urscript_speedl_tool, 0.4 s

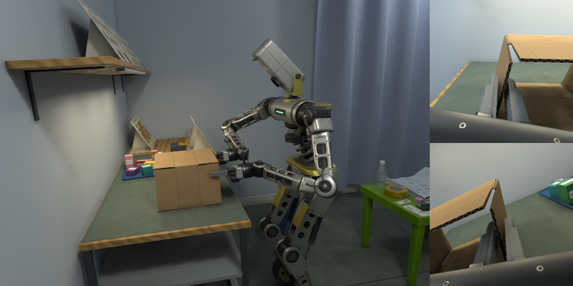R -80 420 1434, -99 0 -16, -16 20 97, 12. L -34 421 1173, -99 0 -17, -16 20 97, 11. Base. Camera 556, -1 23 97, 100 6 0

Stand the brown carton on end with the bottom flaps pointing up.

speedl(in_tool([0.004, -0.002, 0.005, -0.01, -0.02, -0.01]), a=5) # right
rq_move(255) # right
speedl(in_tool([0.005, -0.002, 0.005, 0.00, -0.02, -0.01]), a=5) # left
rq_move(255) # left
set_base([0.000, 0.000, 0.000])
